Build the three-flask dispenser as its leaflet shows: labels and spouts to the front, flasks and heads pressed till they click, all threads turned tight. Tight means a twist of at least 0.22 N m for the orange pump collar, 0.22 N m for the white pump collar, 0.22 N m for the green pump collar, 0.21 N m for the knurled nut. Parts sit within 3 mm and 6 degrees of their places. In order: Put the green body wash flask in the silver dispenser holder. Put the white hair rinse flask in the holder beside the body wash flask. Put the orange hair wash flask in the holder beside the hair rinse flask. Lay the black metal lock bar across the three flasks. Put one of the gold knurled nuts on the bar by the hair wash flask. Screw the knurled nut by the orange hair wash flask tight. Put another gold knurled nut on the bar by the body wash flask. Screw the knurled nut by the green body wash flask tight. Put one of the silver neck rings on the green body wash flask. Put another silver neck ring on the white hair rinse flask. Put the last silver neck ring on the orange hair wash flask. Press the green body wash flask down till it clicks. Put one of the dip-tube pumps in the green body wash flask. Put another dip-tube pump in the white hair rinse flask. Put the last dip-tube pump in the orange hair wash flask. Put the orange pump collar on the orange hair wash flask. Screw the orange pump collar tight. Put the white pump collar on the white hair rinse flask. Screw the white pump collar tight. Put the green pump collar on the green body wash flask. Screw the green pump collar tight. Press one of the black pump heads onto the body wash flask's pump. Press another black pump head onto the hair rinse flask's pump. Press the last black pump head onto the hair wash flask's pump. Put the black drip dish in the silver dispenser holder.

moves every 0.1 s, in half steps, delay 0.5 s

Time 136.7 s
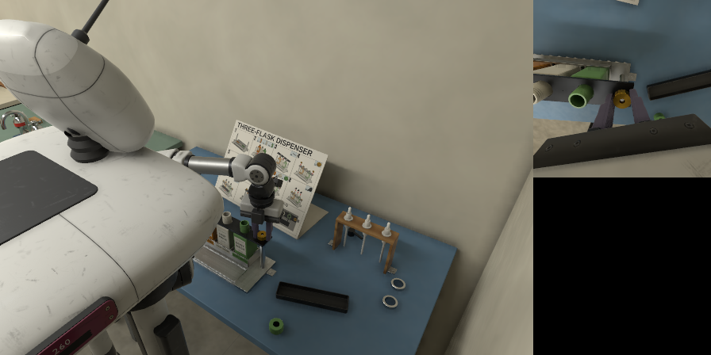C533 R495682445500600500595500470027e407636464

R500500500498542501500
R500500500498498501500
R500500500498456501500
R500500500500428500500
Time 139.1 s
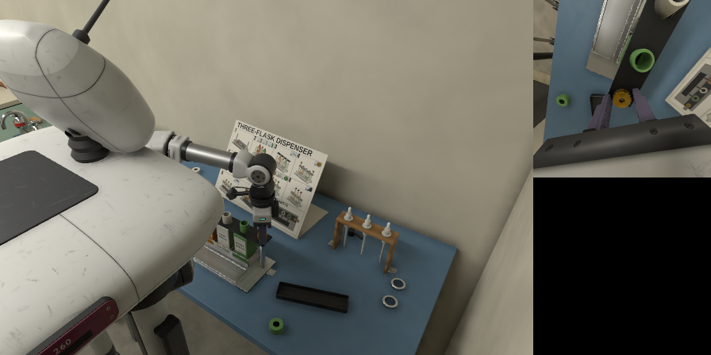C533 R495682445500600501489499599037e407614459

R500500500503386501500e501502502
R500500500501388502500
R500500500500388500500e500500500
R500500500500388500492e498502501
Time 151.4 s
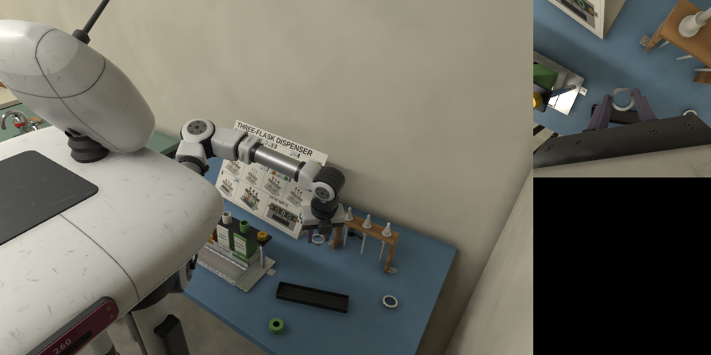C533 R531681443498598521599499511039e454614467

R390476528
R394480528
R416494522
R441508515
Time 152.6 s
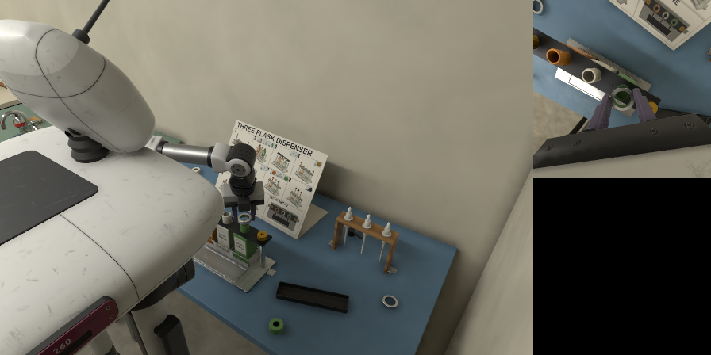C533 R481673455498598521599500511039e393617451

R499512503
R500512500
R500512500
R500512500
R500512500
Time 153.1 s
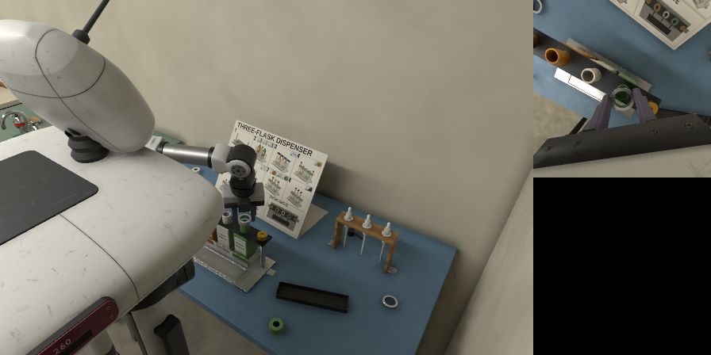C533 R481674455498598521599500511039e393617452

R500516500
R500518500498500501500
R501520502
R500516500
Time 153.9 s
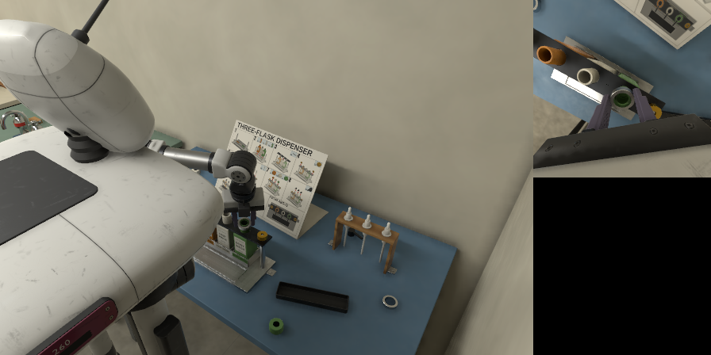C533 R481678455498598521599500511039e393619452

hold
hold
R501492502
R501488502
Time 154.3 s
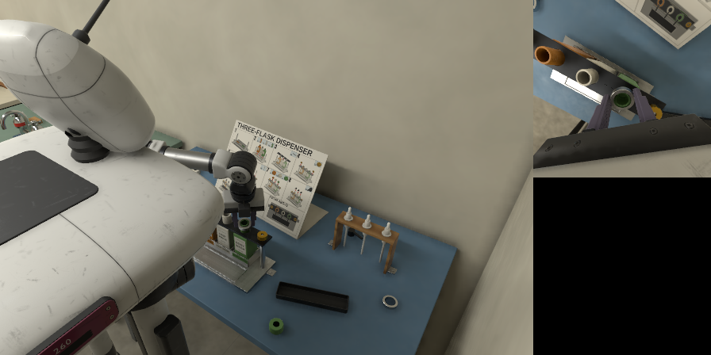C533 R481678455498598521599500511039e393619452

R499488503
hold
hold
hold
R501500502497500499500
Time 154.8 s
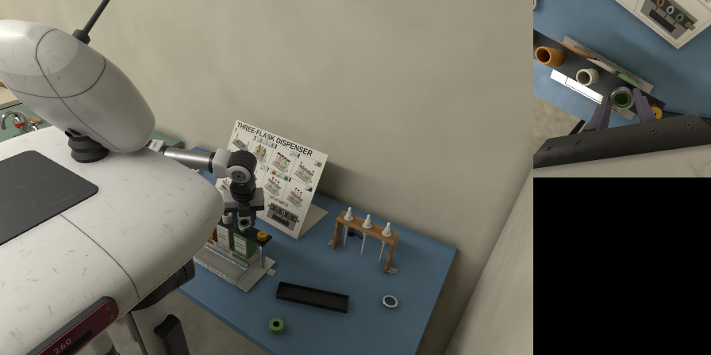C533 R481678455498598520599500511039e393619452

R499500503491500500500
R500502504482500499500
R500504504475500498500
R500506504472500497500
R501510502477500497500
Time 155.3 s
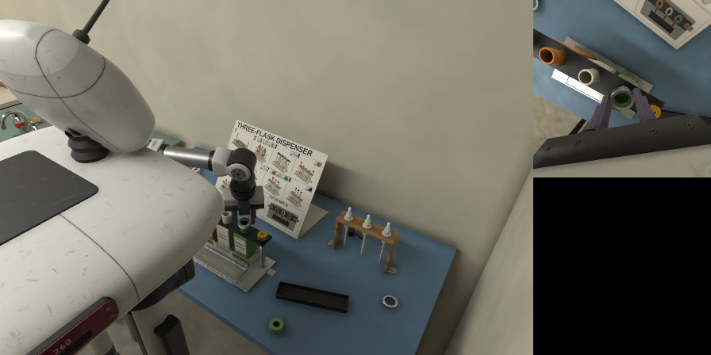C533 R481676455498598520599500511039e393618452

R500512500484500498500
R500514500
R500512500
R500512500
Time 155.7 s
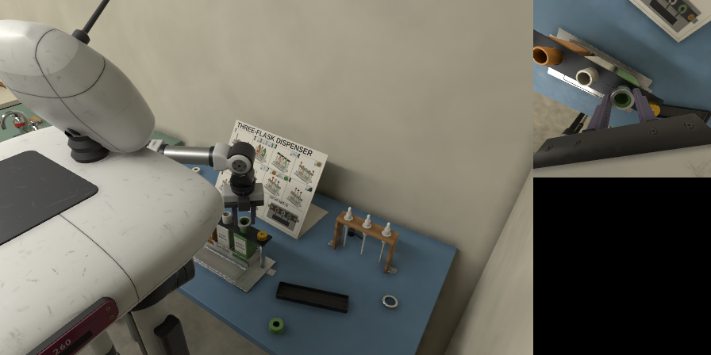C533 R481677455499600508599500510039e392622452

R500512500
R500512500
R500512500
R500510500500500500510
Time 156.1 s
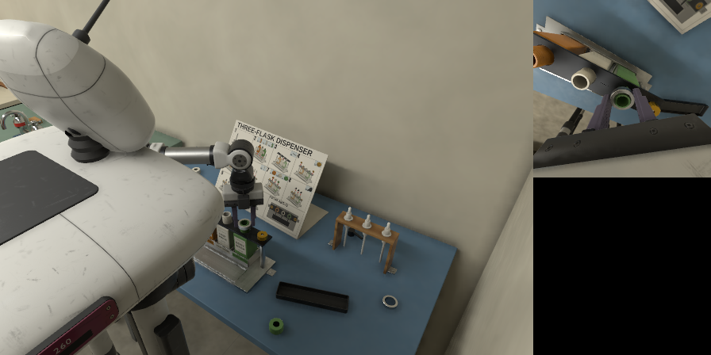C533 R481679455500600496599500510039e391626453

hold
hold
hold
hold
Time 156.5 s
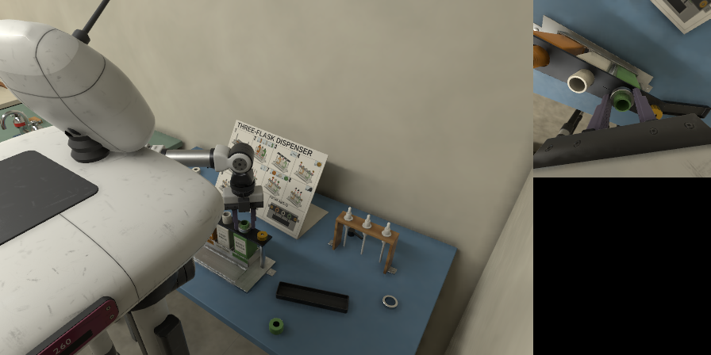C533 R481681455500600496599500510039e391627453

hold
R500474500
R504448498
R520434491
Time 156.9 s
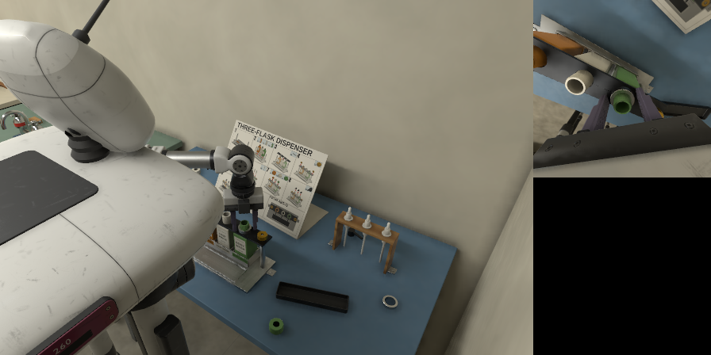C533 R481682455500600496599500510049e391628453

R544442480
R574474469
R594506460
R603526456500500500500
R605532455502500499509
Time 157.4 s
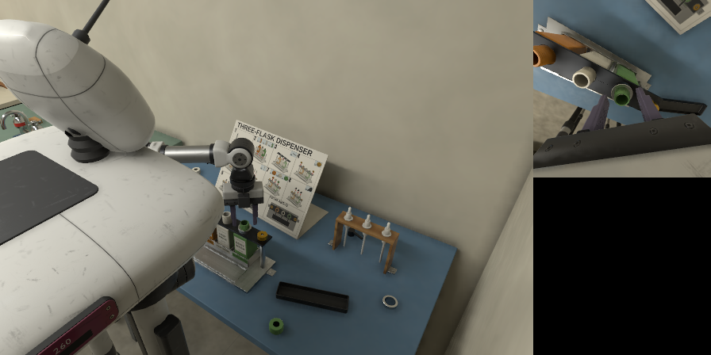C533 R482676455500600496599500510049e392626453

R605534455
R604534453502500499500
R605532455
R605532455502500499500
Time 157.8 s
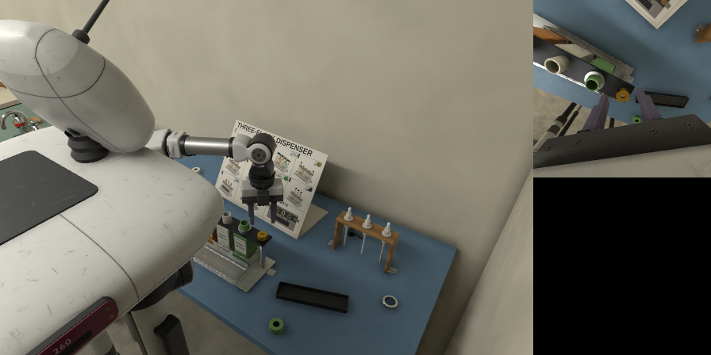C533 R495671450500600496599500510049e405619460

R605534455
R605534455502500499500
R605534455
R605534455503500497500
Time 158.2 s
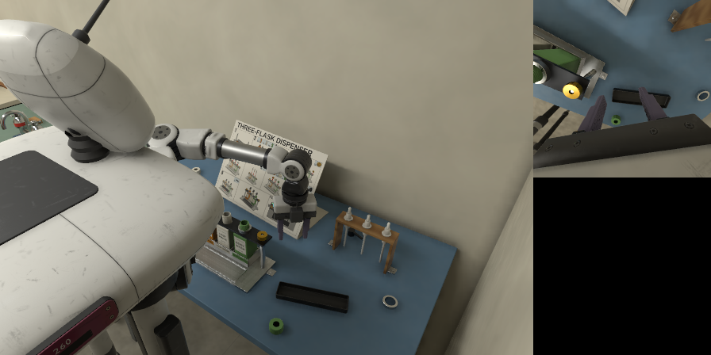C533 R516678441500600497599501510058e430618468

R605534455
R605534455502500499500
R606534457502500499500
R604538458
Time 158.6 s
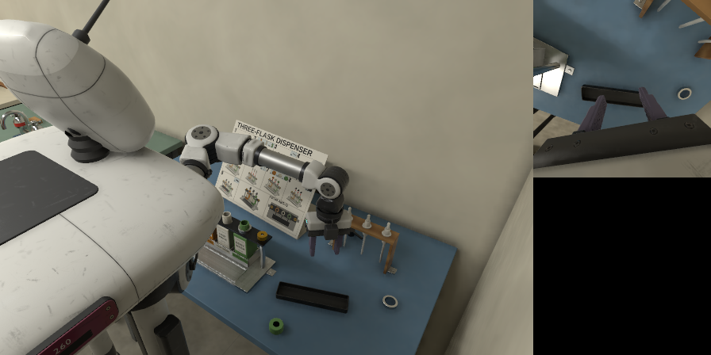C533 R538684431499600498599501510058e456619468

R596550459
R585562464502500499500
R557566476
R530558489
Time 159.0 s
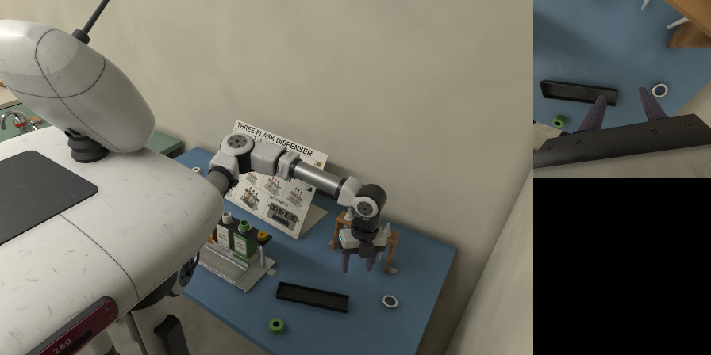C533 R562692421499600499599501511058e479623463

R511536500
hold
R501502502
hold
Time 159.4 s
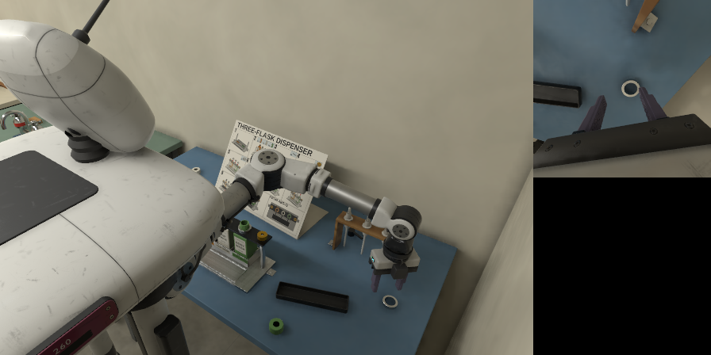C533 R580702413499600500599501511058e499630453

R500502500
R500510500
R501520497502500499500
R502526499
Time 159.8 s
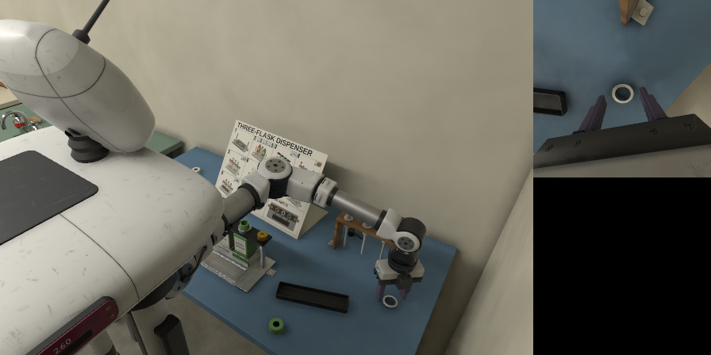C533 R583709413500600500599500511058e503635450

R501524497
R500516500
hold
hold
hold
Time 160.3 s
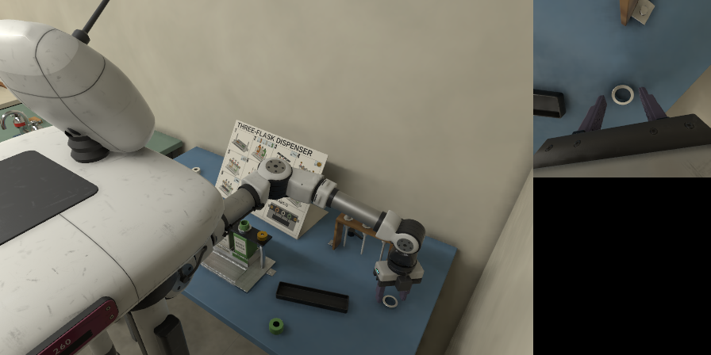C533 R583710413500600500599500511058e503635450

R500500500499500498460
R500500500499500498460
R500500500500500500460
hold
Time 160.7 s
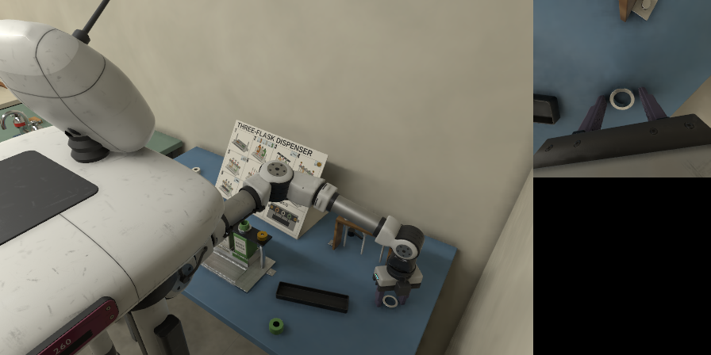C533 R583714412500600501599500511058e504637450

hold
R500500500500500500460
R500500500500500500490
R500500500500500500490
R500500500500500500490
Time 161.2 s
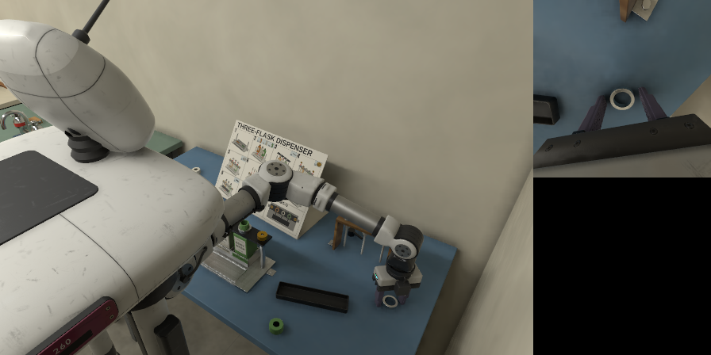C533 R583714412501600500599499511057e503637450

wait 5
R500472500
R496442502
R483414510
R463404519
R441408529
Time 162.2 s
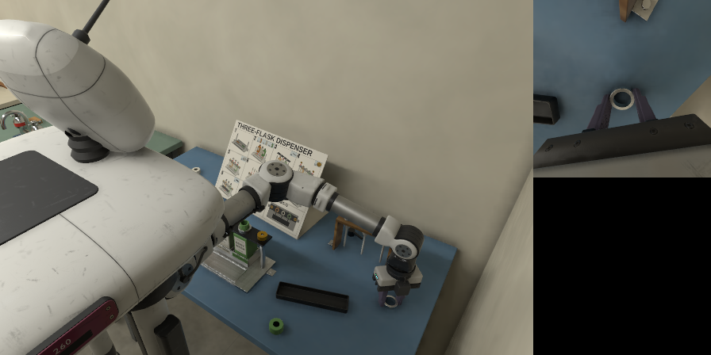C533 R583714412500600501599500511038e503637450

R424420536
R410438543
R402452546
R397464549499500503500
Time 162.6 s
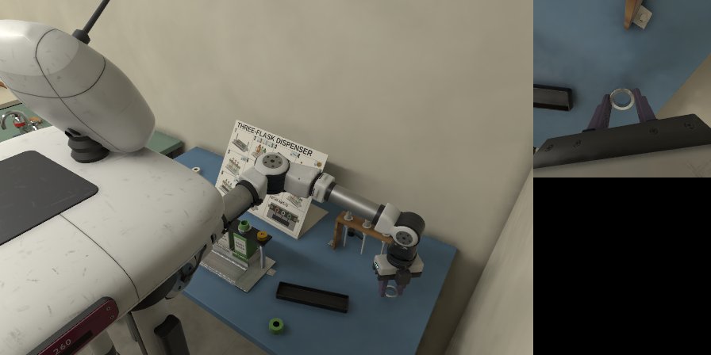C533 R581701413501600501599499511038e501632451

R395472549
R393478550
R393484550
R391486551
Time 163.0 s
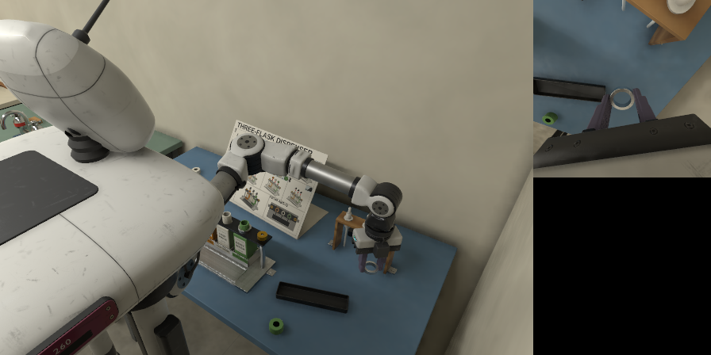C533 R565686421501600501599499511038e486621459

R391486551
R393484550
R393484550
R393484550
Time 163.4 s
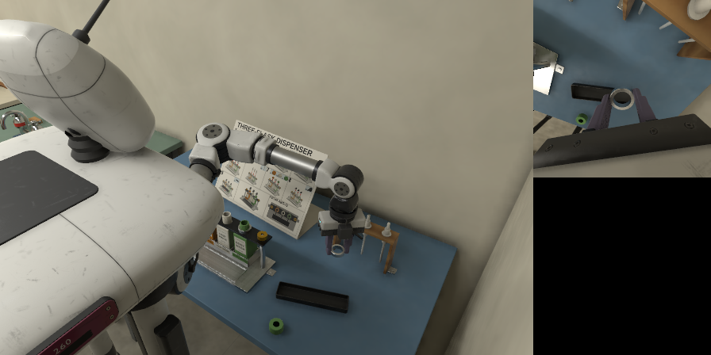C533 R543680430501600501599499510038e464617466

R393484550
R393484550498500501500
R393486550
R393486550
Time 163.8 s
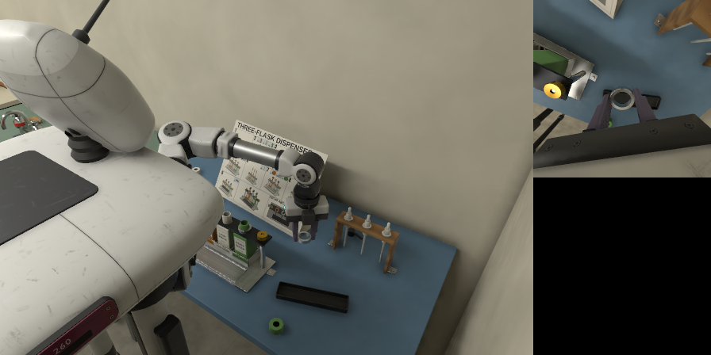C533 R521677440501600501599499510038e439616468

R394484552
R394486552
R399490548
R419502539
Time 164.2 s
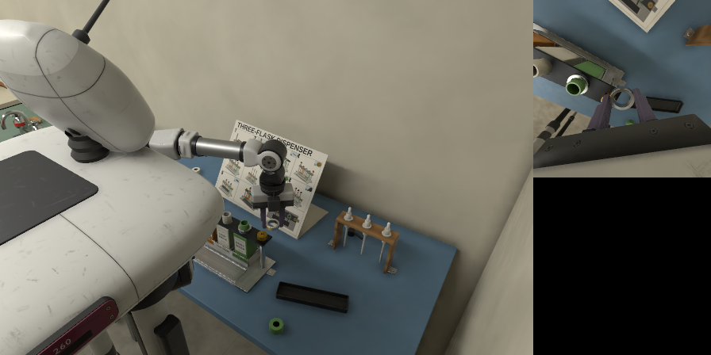C533 R499674450501600500599499510038e413618463

R444514527
R472514515
hold
hold
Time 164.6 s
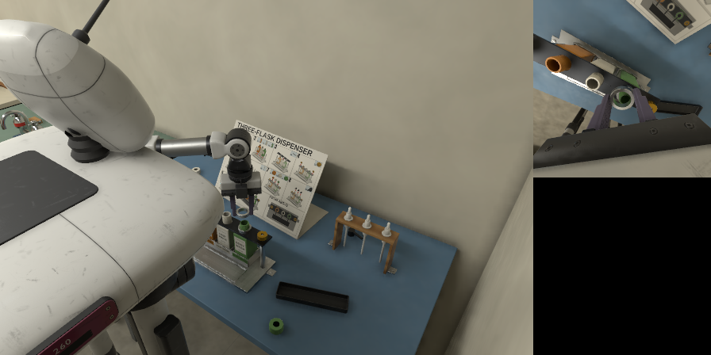C533 R477671460501600500599499510038e391622451

hold
hold
hold
R499506498
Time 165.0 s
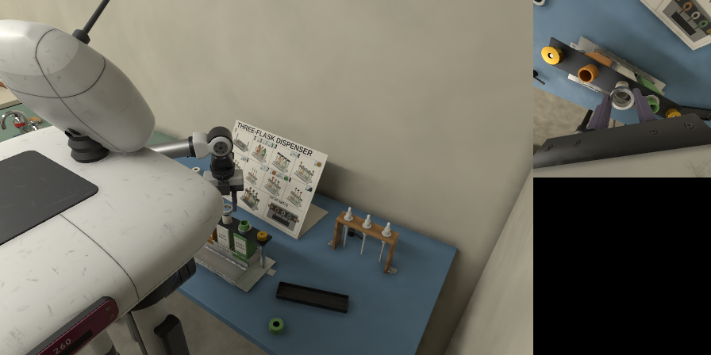C533 R467673465500600500599500510038e381626444

R499510498
R500512500
R500512500
R500512500
R500512500
R500512500
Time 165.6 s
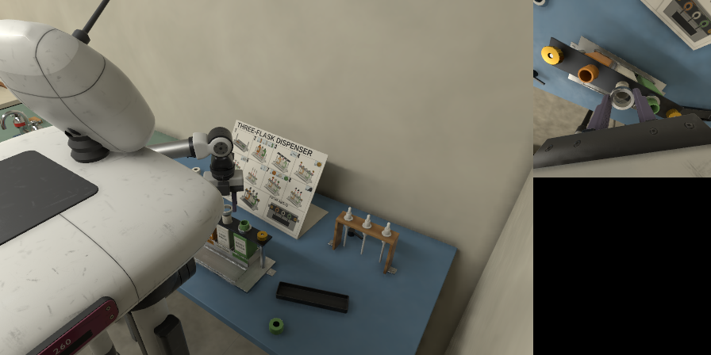C533 R467674465500600500599500510038e380626443

R500512500
R500512500
R500512500
R500512500
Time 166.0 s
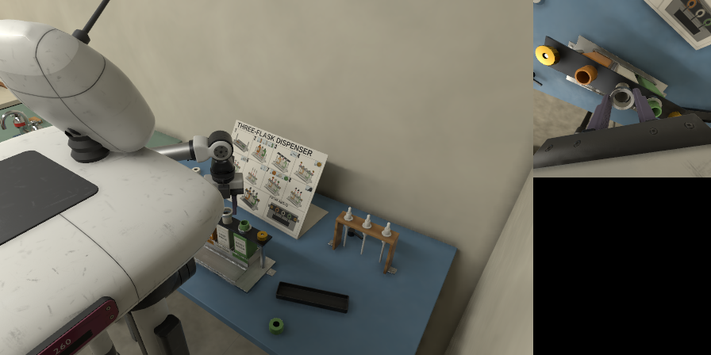C533 R467676465500600500599500510038e380628444

R500512500
R500512500
R500512500
R500512500
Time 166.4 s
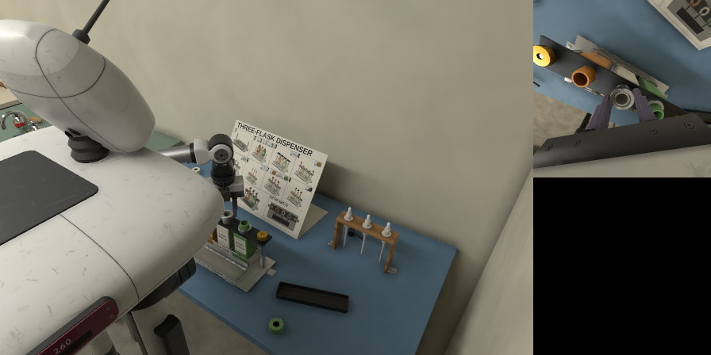C533 R467679465500600500599500510038e380629444

R500510500500500500510
R500506500
hold
hold
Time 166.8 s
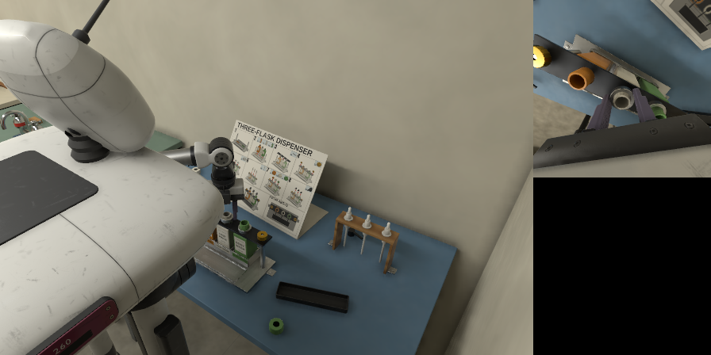C533 R467681465500600500599500510038e380630444

hold
hold
hold
hold
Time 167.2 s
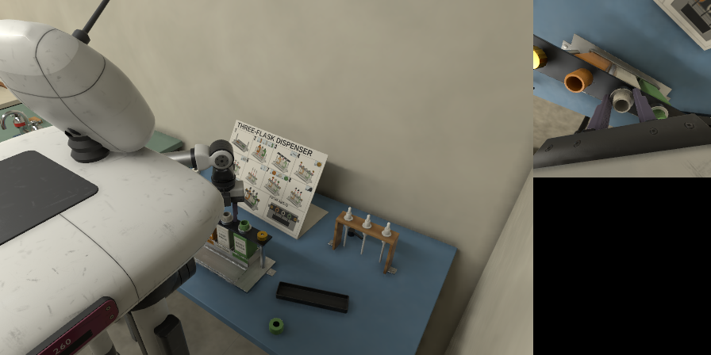C533 R467683465500600500599500510041e380631444

R500476500
R499452503
R489432514500496500500
R475432531500492500500
R456456557500486500500
R440486577500482500510
R431508586498480501500
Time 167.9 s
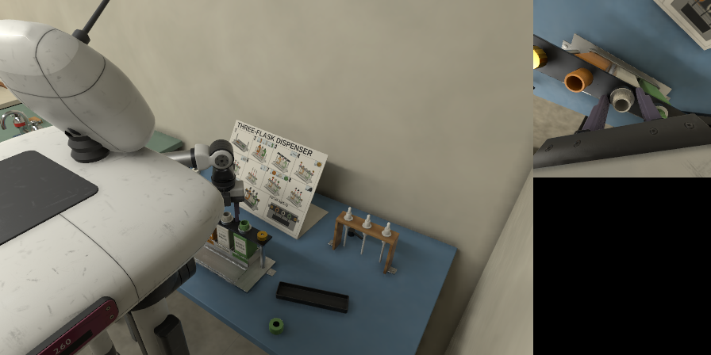C533 R467681465500600500599500510048e380631444

R429514587501482502500
R429520587501482502500
R431526586501482502500
R433534585500480500500
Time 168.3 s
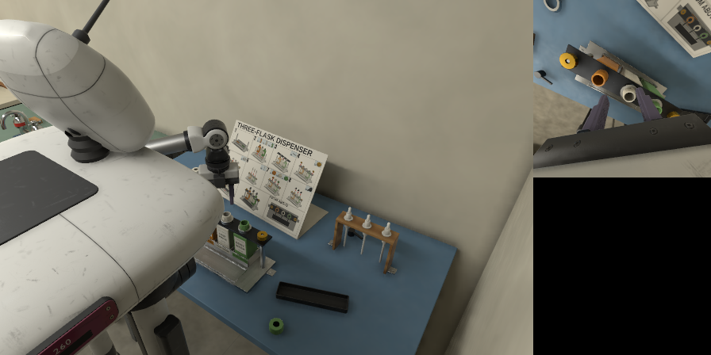C533 R462669471500600500599500516048e379625441

R435540584502480499500
R438548581503482501500
R441558575501482502500
R449570567501482502500
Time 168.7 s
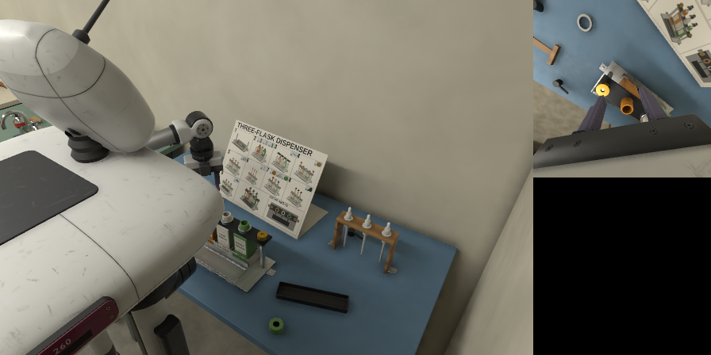C533 R448671488500600500596500529058e375628438

R455582560503480501500
R465594549503480501500
R474600534502482499500
R487586519502488499500
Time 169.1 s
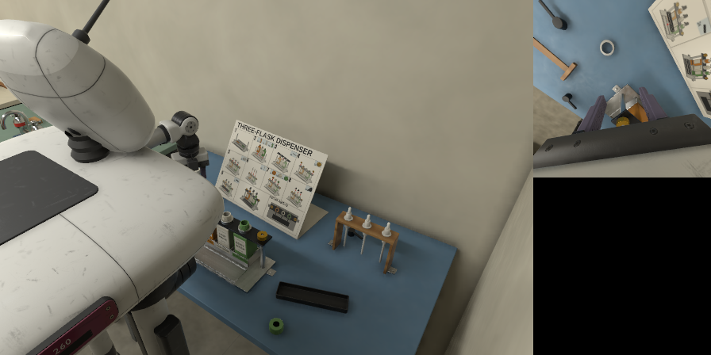C533 R434679505500600500591500541058e375633439

R495564509503494501500
R501534502501498502500
hold
hold
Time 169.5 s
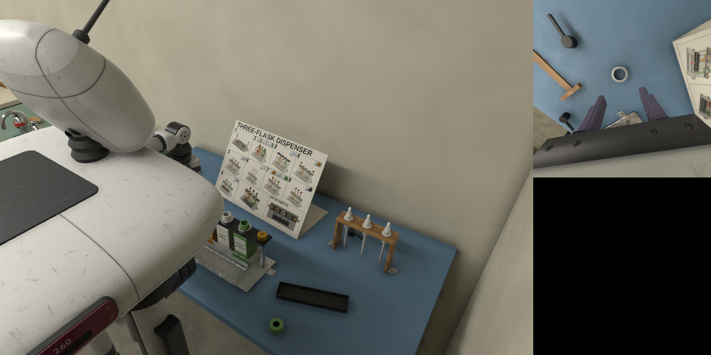C533 R424695517500600500584500554058e376640441

hold
R498510501
R498522501
R498528501
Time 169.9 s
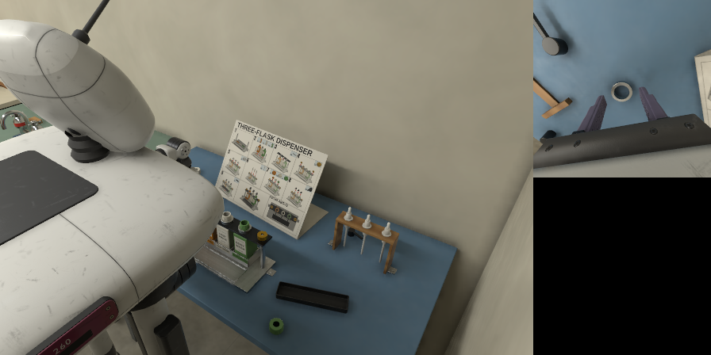C533 R422708520500600500581500558058e377647442

R500524500502500499500
R500514500
hold
hold
R500500500500500500460
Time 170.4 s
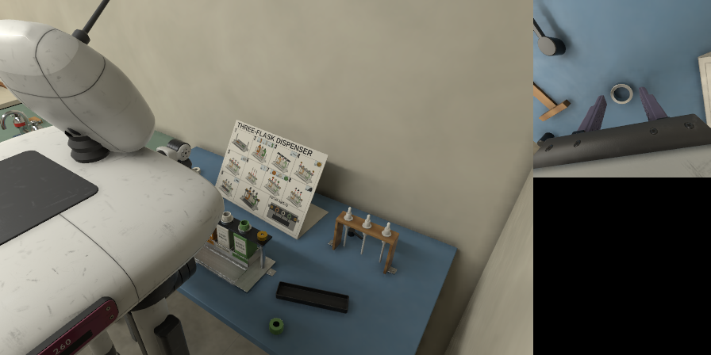C533 R422711520500600500581500558058e377648442

R500500500500500500460
R500500500500500500460
R500500500500500500460
R500500500500500500460
hold
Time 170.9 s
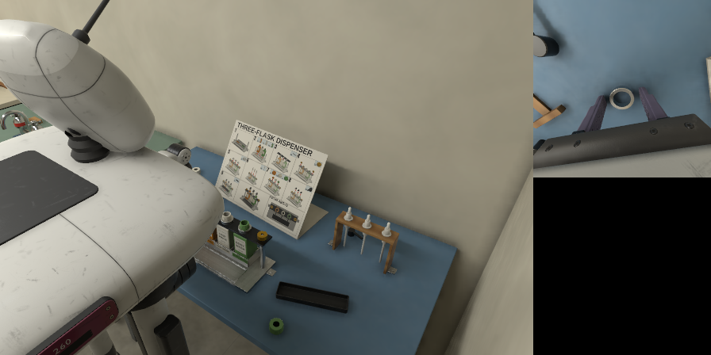C533 R422714520500600501581500559058e377649442

hold
hold
R500474500
R503444497
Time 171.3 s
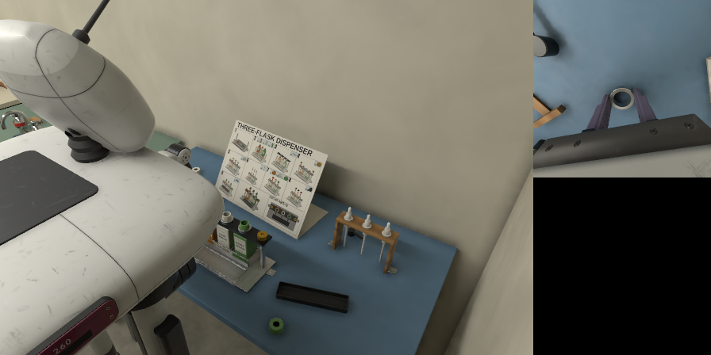C533 R422714520500600501581500559039e377649442

R508414490
R514400478
R524396465
R532402450
R542414437
R549424428
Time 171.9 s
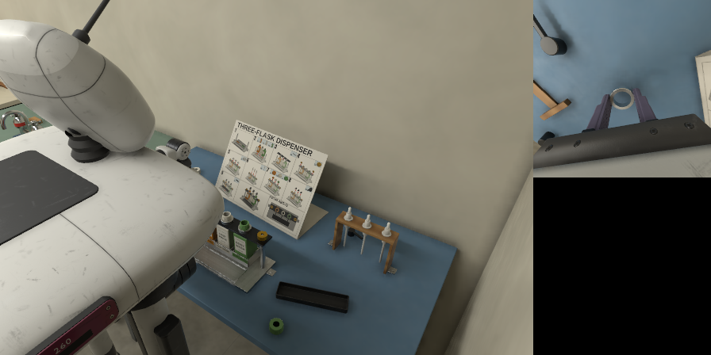C533 R422707519500600501581499559039e377647441

R553436419497498499500
R557444413
R559452412
R561456411498500501500
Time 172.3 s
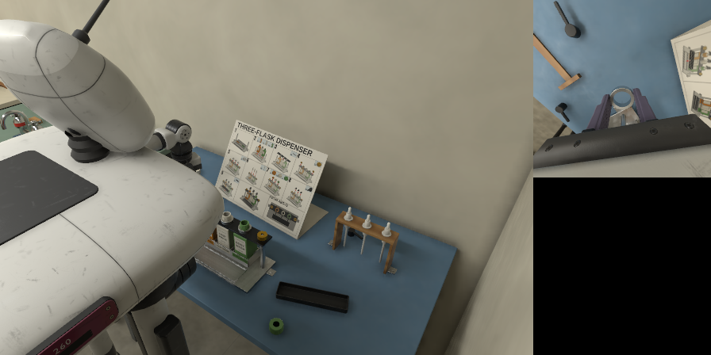C533 R427689513500600501581499558039e375636439

R561470411
R559486416
R541514440
R523534468
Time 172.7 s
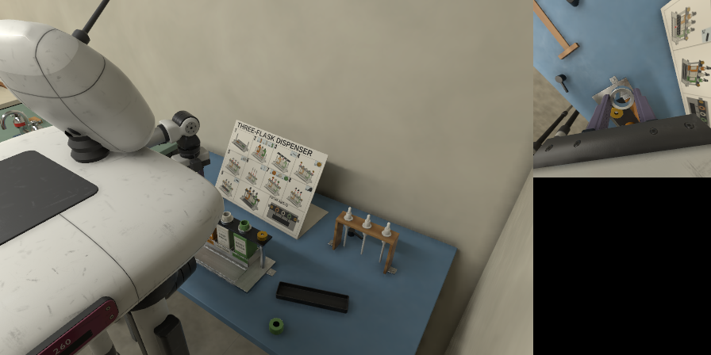C533 R437675497500600501581499559039e373629435

R509530487
R505514496
hold
hold
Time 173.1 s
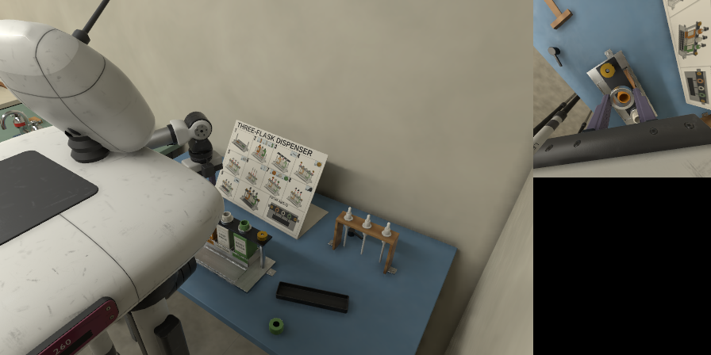C533 R451668478499600501581500559039e374623434

hold
R498504501
R498508501
R498512501
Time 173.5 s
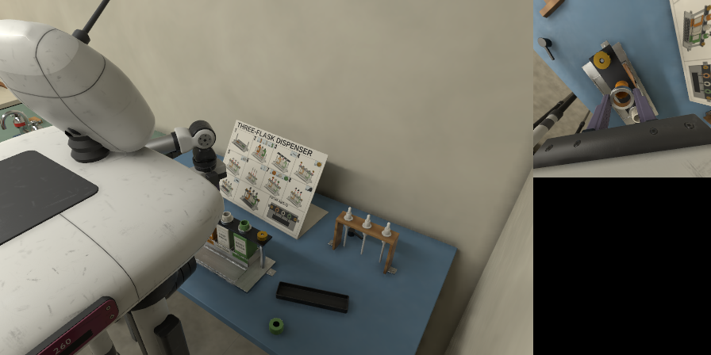C533 R453673475500600500581500559039e374625435

R500512500
R499512498
R499512498
R500512500
R500512500
